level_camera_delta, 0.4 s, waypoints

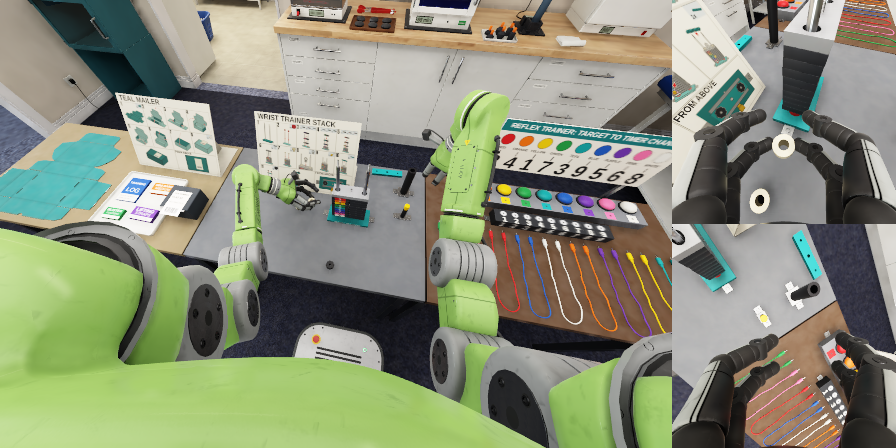R 306 524 484, 5 96 26, 64 -23 73, 63, tips 18 -13 146, 18 66 147, -18 66 147, -18 -13 147. L -85 700 519, 79 60 13, 16 0 -99, 39, tips 18 27 147, 18 -28 147, -18 -19 146, -18 18 146. Base. Camera 799, 0 87 50, 100 0 0

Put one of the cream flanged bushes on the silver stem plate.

R501499499500500500499i500500500m500500500r500500500 L543413443496472510501t500500500i500500500m500515494r500485494 B500500500
